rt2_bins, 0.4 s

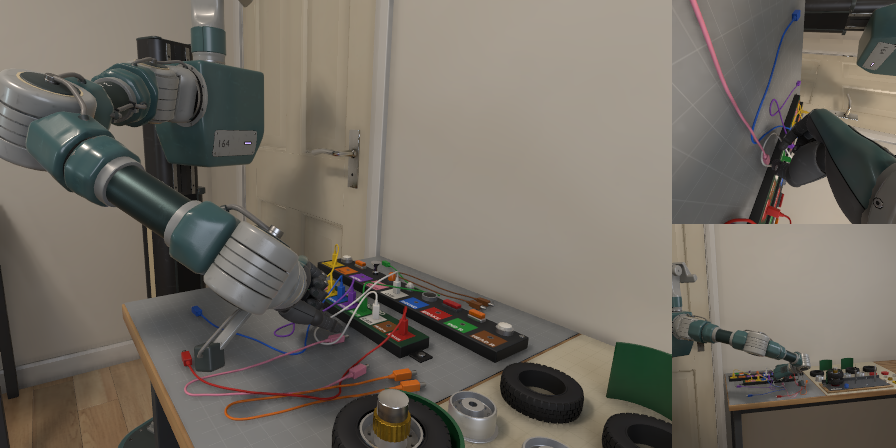R 520 -232 28, 39 69 -61, -87 49 0, 7, tips 15 31 124, 15 62 125, 6 44 75, -10 40 66, -22 39 60. Base. Camera 810 -708 293, -50 84 -21, 86 51 3

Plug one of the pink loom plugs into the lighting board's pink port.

0 124 131 122 128 128 128 235 128 128 128 128 128 128 128 128 128 128 128 128 128 128 128 128 128 128
